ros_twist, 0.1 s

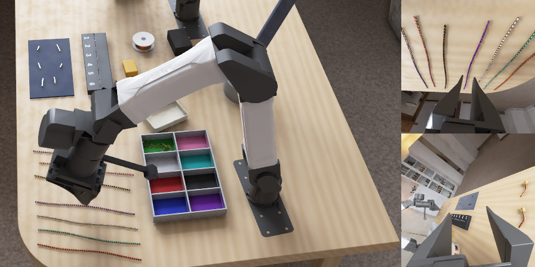R 308 -378 111, 75 61 -25, 37 -70 -61, 75. L 417 252 36, 33 -12 -94, 34 94 0, 22. Camera 507 1007 1100, -25 -61 -75, -96 28 9

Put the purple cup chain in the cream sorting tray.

right_twist: {linear: {x: 0.000, y: 0.000, z: 0.000}, angular: {x: 0.00, y: 0.00, z: 0.00}}
right_gripper: {position: 0.075}
left_twist: {linear: {x: 0.014, y: -0.002, z: -0.063}, angular: {x: 0.00, y: 0.02, z: 0.00}}
left_gripper: {position: 0.022}
